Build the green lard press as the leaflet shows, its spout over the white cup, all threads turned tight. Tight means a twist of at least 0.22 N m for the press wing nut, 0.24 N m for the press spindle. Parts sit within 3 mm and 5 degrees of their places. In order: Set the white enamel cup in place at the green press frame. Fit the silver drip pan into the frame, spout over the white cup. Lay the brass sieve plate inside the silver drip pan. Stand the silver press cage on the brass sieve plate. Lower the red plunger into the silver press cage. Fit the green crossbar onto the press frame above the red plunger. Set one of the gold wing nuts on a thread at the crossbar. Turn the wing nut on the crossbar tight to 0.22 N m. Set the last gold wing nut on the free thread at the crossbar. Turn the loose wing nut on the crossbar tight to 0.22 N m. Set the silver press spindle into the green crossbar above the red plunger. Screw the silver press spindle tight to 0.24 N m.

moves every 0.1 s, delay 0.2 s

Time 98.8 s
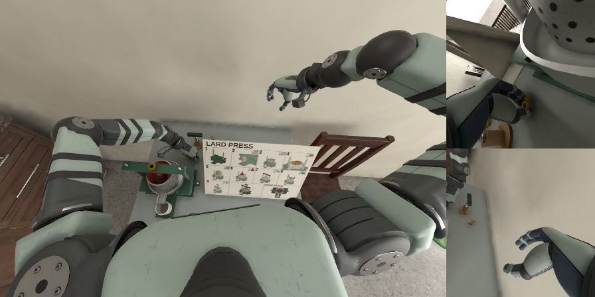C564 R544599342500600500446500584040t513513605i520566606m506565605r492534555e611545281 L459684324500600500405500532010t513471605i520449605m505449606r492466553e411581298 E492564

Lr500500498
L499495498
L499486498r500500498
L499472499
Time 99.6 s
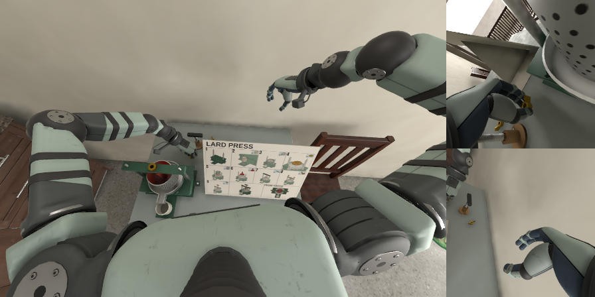C564 R544600342500600499446500584040t513513605i520566606m506565605r492534555e611546281 L459670324500600500405500532010t513472605i520449605m505450606r492466549e407573296 E492564

L487438491500488500500t500485495i499507498r500499499
L477441485500483499500t500483494m500509496e463472457
L468447480500480499500t501482494i498508497m500510496r500499500e459481446
L460454476500477500500t501481493i498508497e460490438
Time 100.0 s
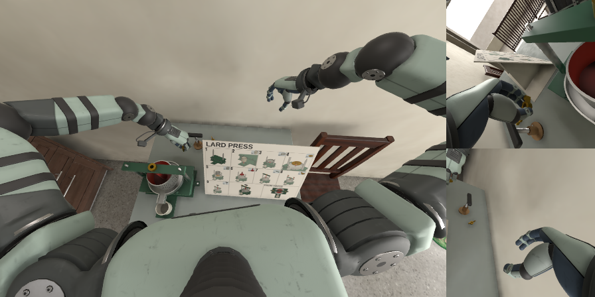C564 R544600342500600499446500584040t513513605i520566606m506565605r492534555e611546280 L455644321500600500402500520010t513472605i520450605m505450606r492465547e397556287 E492564

L454462472499475500500
L452470470499476500500
L451475470500478500500
L453480471500481500500
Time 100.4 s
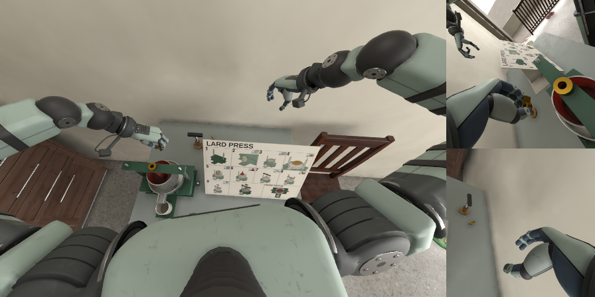C564 R544599342500600500446500584040t513513605i520566606m506565605r492534555e611545281 L438624311500600500401500485009t513471605i520450605m505450606r492464547e380550260 E492564

L457486473499485500500
L464495478499490500500
L472504484499494500500
L482511489499497501500
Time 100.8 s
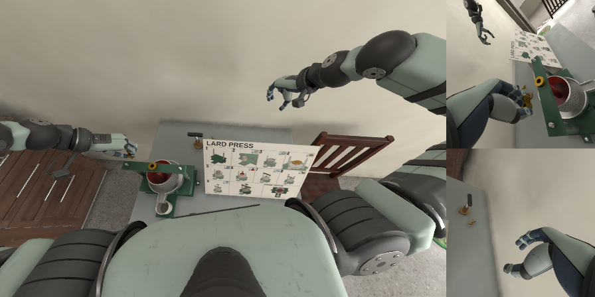C564 R544599343500600500446500584040t513513605i520566606m506565605r492534555e612545282 L419617300501600501408501460009t513471605i520450605m505450606r492464547e372565234 E492564

L492513494t501484495m500509496
L498510497t501487496i499506498m500508497
L500505499
hold
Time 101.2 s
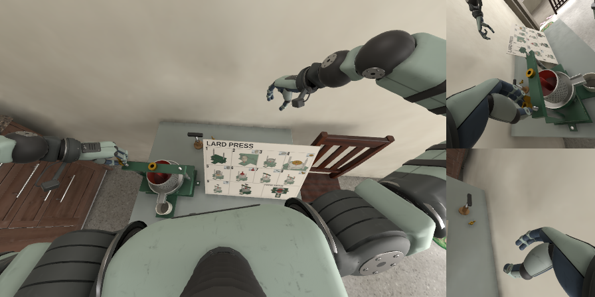C564 R544600343500600499446501584040t513513605i520566606m506565605r492534555e611545281 L412621296501600500410501456010t513472605i520450605m505450606r492464547e372576227 E492564

L500500499
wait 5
L502499499
hold
hold
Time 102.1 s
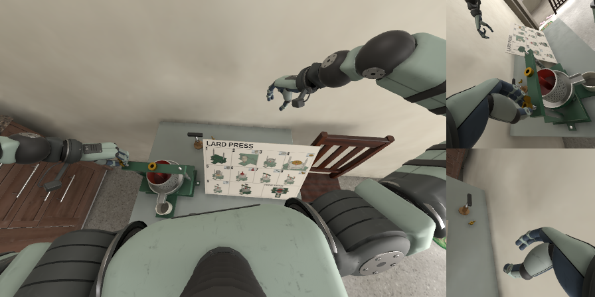C564 R544600343500600500446500584040t513513605i520566606m506565605r492534555e611545281 L412622296500600500410500456010t513472605i520450605m505449606r492464547e372576227 E492564

hold
L501499499501500500500e500497498
L501500498503500501500
L502501498505500502500
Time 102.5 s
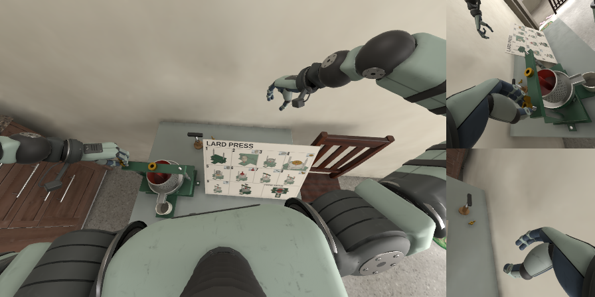C564 R544600343500600500446500584040t513513605i520566606m506565605r492534555e611545281 L412622296500600500410500456010t513472605i520450605m505450606r492464547e372576227 E492564

L502501498506500503500
L501502498504500502500
L501504498
L501505499
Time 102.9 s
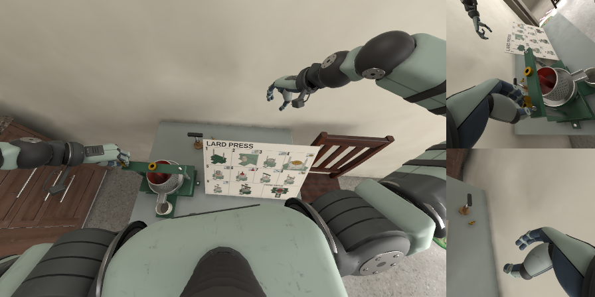C564 R544600343500600500446501584040t513513605i520566606m506565605r492534555e611545281 L413623296497600507410501456010t513472605i520450605m505450606r492464547e372579225 E492564

L501504499
L500503499
L500503499
L500503499t501485495m500509496
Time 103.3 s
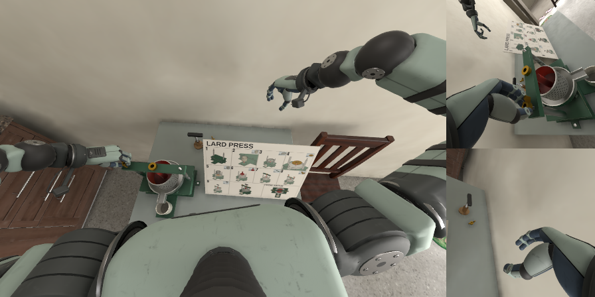C564 R544600343500600499446501584040t513513605i520566606m506565605r492534555e611545281 L413625296497600508410501457010t513472605i520450605m505450606r492464547e372580224 E492564

Lt501486496m500508496
Lt501485495m499509496
Lt501484495i498507498m499509496
hold
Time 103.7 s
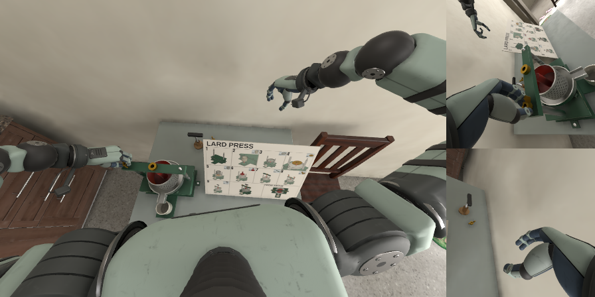C564 R544600343500600499446501584040t513513605i520566606m506565605r492534555e612545281 L413626296497600508410501456010t513472605i520450605m505450606r492464547e372580223 E492564

Lt501492498i499503499m500505498
L501500498t501500500i501500500m501500500
Li501499500m500499500
L501499498t500501500
L501495498i500498500m500499500
L500488498t500501500m500499500
L498484498501500497500t500505499i500495500m500495499
L494486497502501491500t500507499i500492500m500492499r500501504
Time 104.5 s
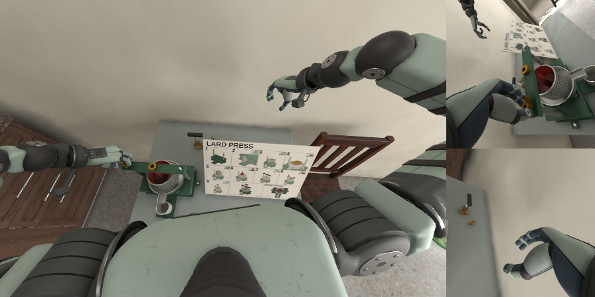C564 R544600343500600499446501584040t513513605i520566606m506565605r492534555e611545281 L413626296497600508410501456013t512474605i520449605m505448607r492464547e372580223 E492564

L490489497503501486500t500507499i500491500m500492499r500502505e503508489
L488492497503501484500i500494500r500502506
L489495497503500486500i500498500m500498500r500501505
L492496497503500489500
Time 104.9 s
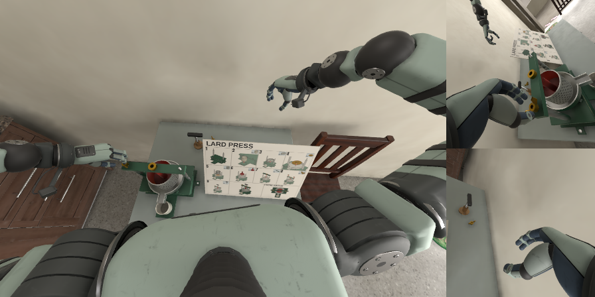C564 R544600343500600500446500584040t513513605i520566606m506565605r492534555e611545281 L411620296506599510410510457024t512479605i520443605m505442606r492465549e373582221 E492564

L496497498502500493500
L499498499r500500501
Lm500501500
hold
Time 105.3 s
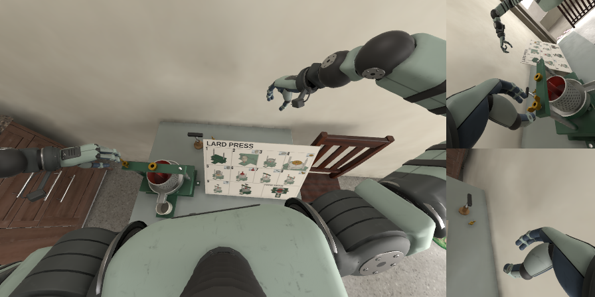C564 R544600343500600500446501584040t513513605i520566606m506565605r492534555e612545281 L407618295525596514414529458031t512482604i520439605m505439605r492466555e374585218 E492564

hold
Lt504498501i500496500m500499500
Lt524488499i501484500m500490502r500501506
Lt540470488i502459492m500471502r499493528
Lt541454474i502452483m499448492r496459545
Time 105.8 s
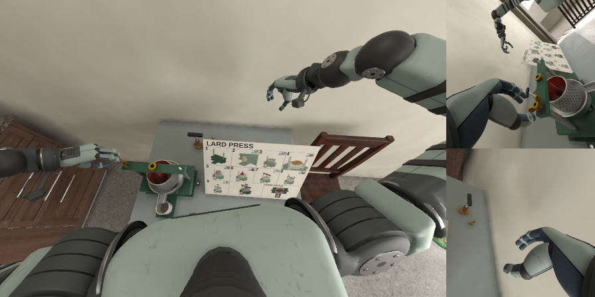C564 R544600343500600499446501584040t513513605i520566606m506565605r492534555e611545281 L407618295526596514414529458030t512482604i520439605m505440605r492466555e374585218 E492564

Lt520446463i501459478m498448484r494421528
Lt498455466m498461479r495421502
Lt487472479i500490491
Lt492490493i499499500m500494494
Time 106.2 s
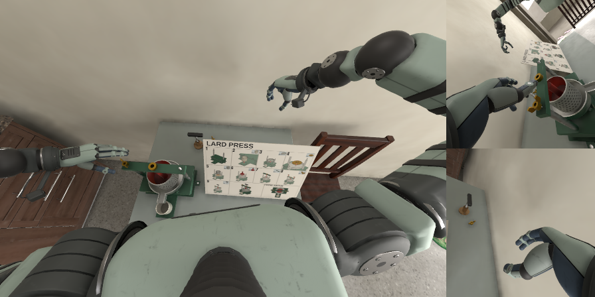C564 R544600343500600500446501584040t513513605i520566606m506565605r492534555e611545281 L407618295526596514414529458037t561441583i522391592m505391602r489432602e374585218 E492564

Lt495504504i494518515m499515510r500503502
Lt494517511i491546524m499560515r502537515
Lt486529511i494567519m501584488r504573499
Lt476537503i498560507m502570464r505574469
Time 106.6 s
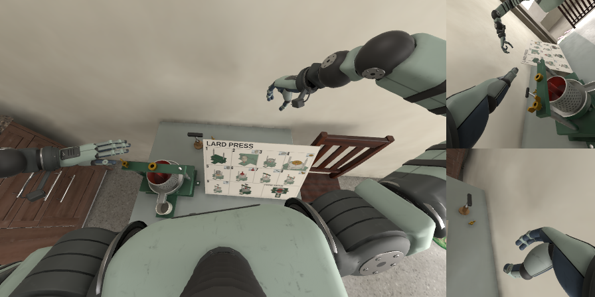C564 R544600343500600500446500584040t513513605i520566606m506565605r492534555e611545281 L407618295526596514414529458022t550415564i521385588m504376591r486383587e374585218 E492564

Lt475534495i500538498m503534463r505547458
Li500517497
Lt491511497i500505499m500502494
Lt496504498i501503499m500501495r500501495
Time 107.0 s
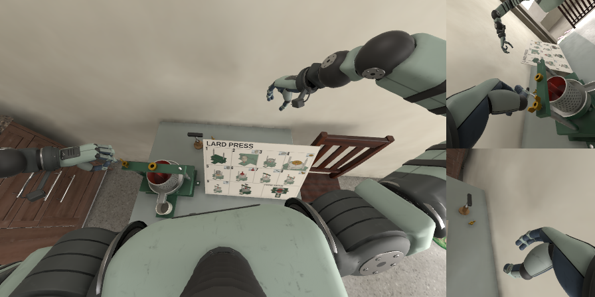C564 R544600343500600500446500584040t513513605i520566606m506565605r492534555e611545281 L407618295526596514414529458000t528450572i514454606m505462570r491464570e374585218 E492564

L500505499499501499500t498501499r500500496
L500513499t499501499m500500498
L500517500t499501499
L500517500i500501500
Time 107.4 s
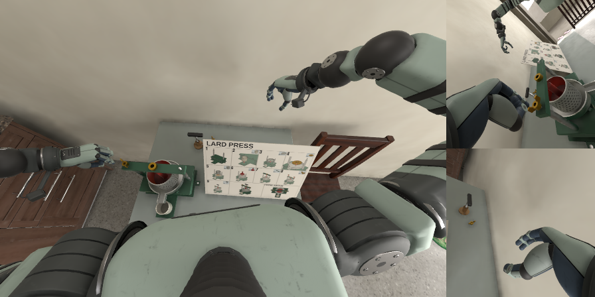C564 R544600343500600500446500584040t513513605i520566606m506565605r492534555e611545281 L407619295527595513414530459000t519462568i515460605m505464563r492467557e374585219 E492564

L501513502499500500500
L502507509i499500500
L504502513
L508500513
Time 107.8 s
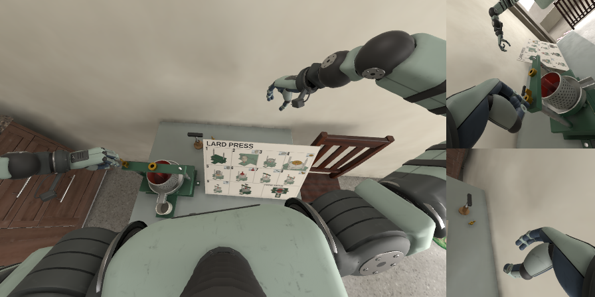C564 R544600343500600500446501584040t513513605i520566606m506565605r492534555e612545281 L407626296527596512414530459000t518463567i515460605m505464562r492466556e374585219 E492564

L513499509i500499500
L516499504i500498501
L517499497i500498501
L516499491i499495502
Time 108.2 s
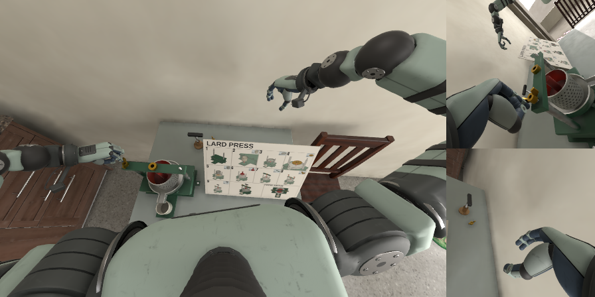C564 R544600343500600500446501584040t513513605i520566606m506565605r492534555e612545281 L410627301527596512414529459000t518463567i515463604m505464562r492466556e373581223 E492564

L512499487i499497501
L508500483i499496501
L502500481
L495500482
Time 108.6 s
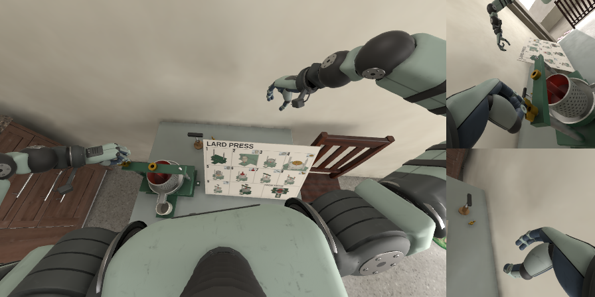C564 R544600342500600499446501584040t513513605i520566606m506565605r492534555e612545281 L416626299527596512414530459000t518463567i514460605m505464562r492466556e374584220 E492564

L489500487i500498501
L485500492
L484500499
L485500505i500502499
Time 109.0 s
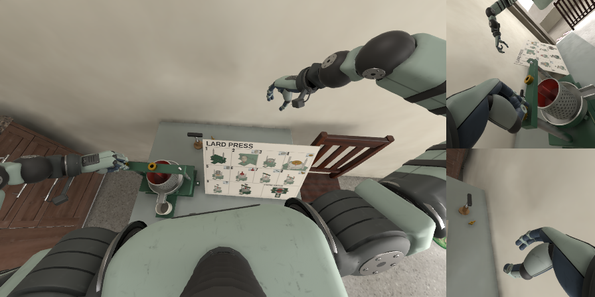C564 R544600342500600500446500584040t513513605i520566606m506565605r492534555e611545281 L414626293527596512414530459000t518463567i514459605m505464562r492466556e375588215 E492564

L488500510
L493500513i500503499
L498499515
L504499515
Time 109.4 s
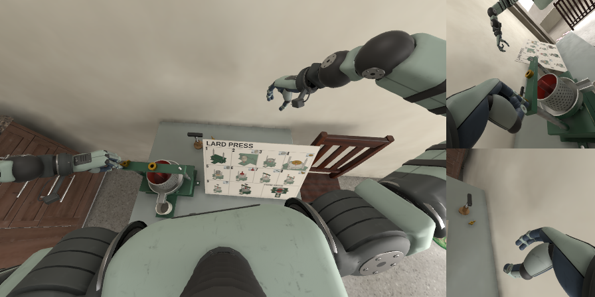C564 R544600343500600500446500584040t513513605i520566606m506565605r492534555e611545282 L408627294527596512414530459000t518463567i514458605m505464562r492466556e374585218 E492564

L510499512i499498500
L515499507
L517499501i499498501
L517499495i499494502
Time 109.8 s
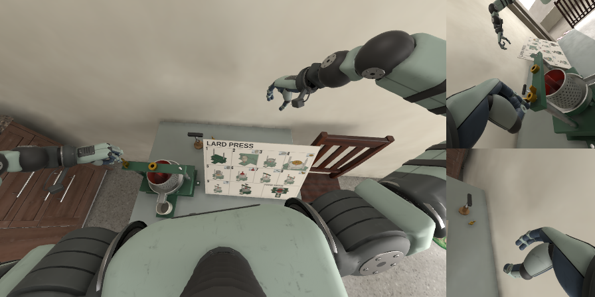C564 R544600343500600500446501584040t513513605i520566606m506565605r492534555e612545282 L409627301527596512414529459000t518463567i515463604m505464562r492466556e373581222 E492564

L515499490
L511500485
L506500482
L499500481
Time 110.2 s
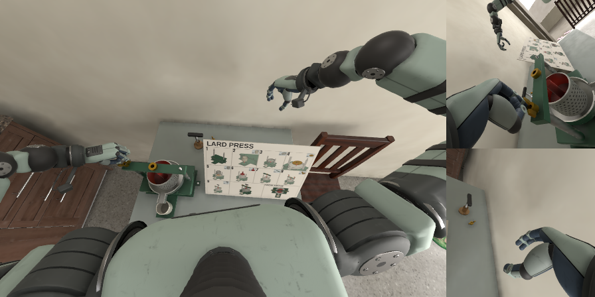C564 R544600342500600499446501584040t513513605i520566606m506565605r492534555e612545281 L415627300527596512414530459000t518463567i514460604m505464562r492466556e373582221 E492564

L493500484i499499500
L488500489i499499500
L485500495i500501500
L484500501i500504499
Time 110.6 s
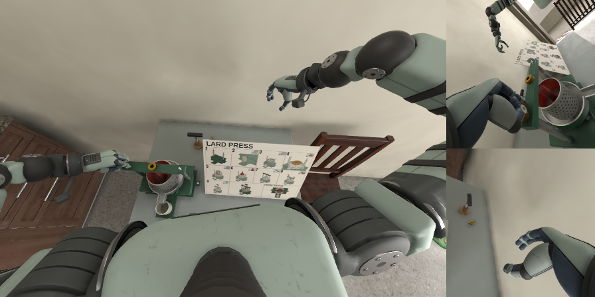C564 R544600342500600500446500584040t513513605i520566606m506565605r492534555e611545281 L415627293527596512414530458000t518463567i514455606m505464563r492466556e375588216 E492564

L486500506i501506498
L489500512
L494500516i500505499
L500500517i500504499
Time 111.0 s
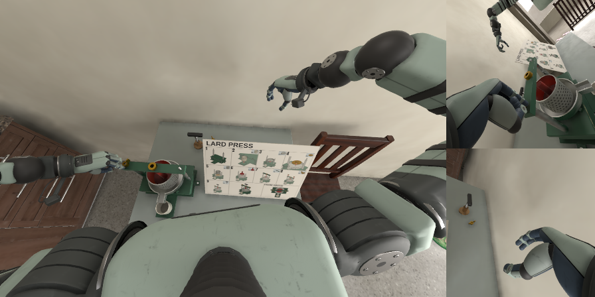C564 R544600343500600500446500584040t513513605i520566606m506565605r492534555e611545282 L409627293527596512414530459000t518463567i513454606m505464563r492466556e374586217 E492564

L506499515i500503499
L511499511i500503499
L516499505
L518499499i500498501
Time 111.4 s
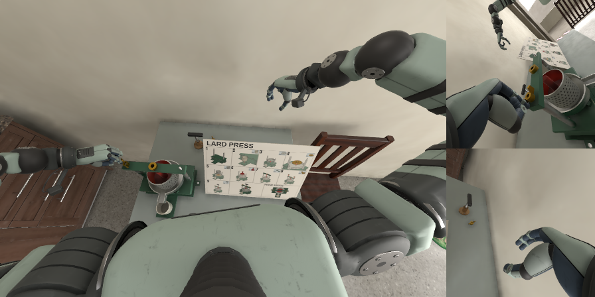C564 R544600343500600500446501584040t513513605i520566606m506565605r492534555e612545282 L408627300527596512414529459000t518463567i515463603m505464563r492466556e373581222 E492564

L517499493i499497501
L514499488
L509500483i499498501
L504500480i499497501
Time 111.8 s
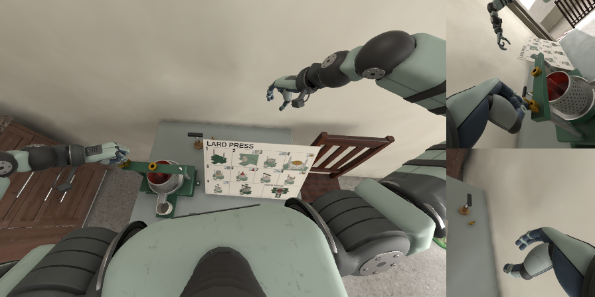C564 R544600343500600499446501584040t513513605i520566606m506565605r492534555e612545281 L414627301527595512414530459000t518463568i515464603m505464563r492466556e373581221 E492564

L497500481i499497501
L491501485i499498501
L487501491
L484500497
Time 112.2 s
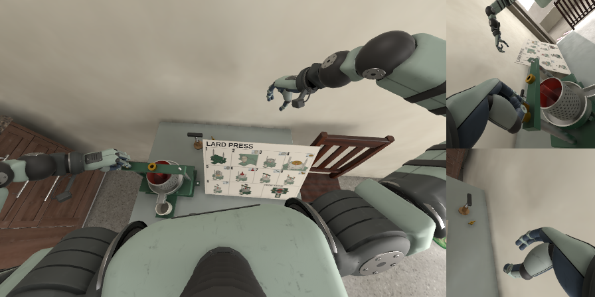C564 R544600342500600499446500584040t513513605i520566606m506565605r492534555e611545281 L416627295527596512414530459000t518463567i514459605m505464563r492466556e375586216 E492564

L485500502i500502499
L487500508i500503499
L491500512
L496500515
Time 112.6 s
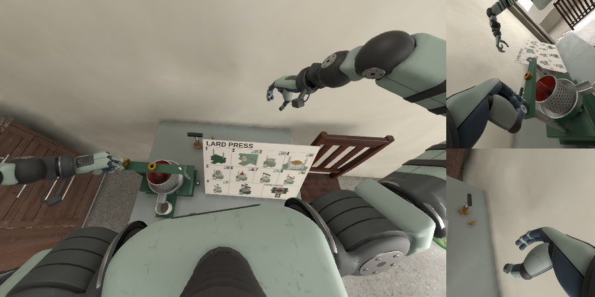C564 R544600343500600500446500584040t513513605i520566606m506565605r492534555e611545282 L409627293527596512414530459000t518463567i514457605m505464563r492466556e375586216 E492564

L502499515
L509499513i500499500
L514499509
L517499503
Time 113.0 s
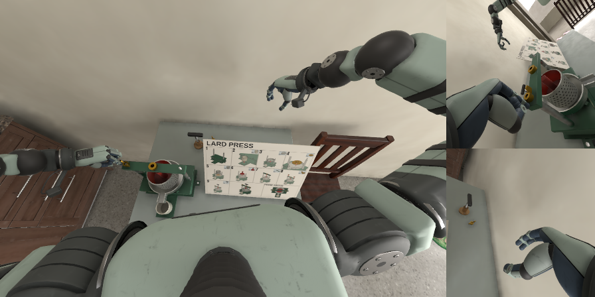C564 R544600343500600500446500584040t513513605i520566606m506565605r492534555e611545282 L408627299527596512414530459000t518463567i515462604m505464563r492466556e373581221 E492564

L517499497i499494502
L515499491t500499500i499494502
L512499486i498493502
L508500482i499496501
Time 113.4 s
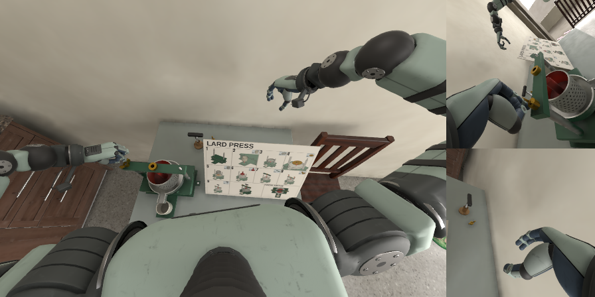C564 R544600343500600499446501584040t513513605i520566606m506565605r492534555e612545281 L413627301527596512414530459000t518464568i515463603m505464563r492466556e373580222 E492564

L502501481i499496501
L495500482
L489500487
L485500493
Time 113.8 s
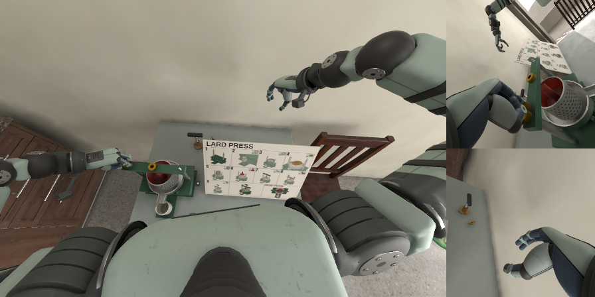C564 R544600342500600499446500584040t513513605i520566606m506565605r492534555e611545281 L416627295527596512414530459000t518463568i514459605m505464563r492466556e374585217 E492564

L484500500i500499500
L485500505
L489500510
L493500513i499500500
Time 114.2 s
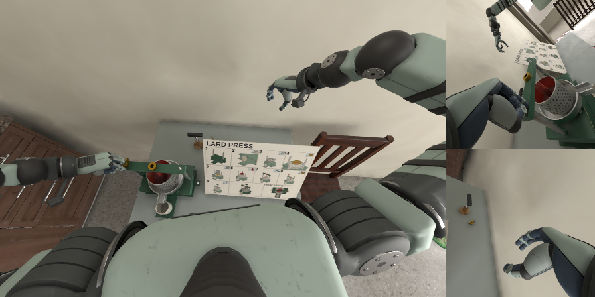C564 R544600343500600500446500584040t513513605i520566606m506565605r492534555e611545282 L410627293527596512414530458000t518463568i514458605m505464563r492466556e375586215 E492564

L499500515i499499500
L505499515i499497501
L507499511i499497501
Li499497501
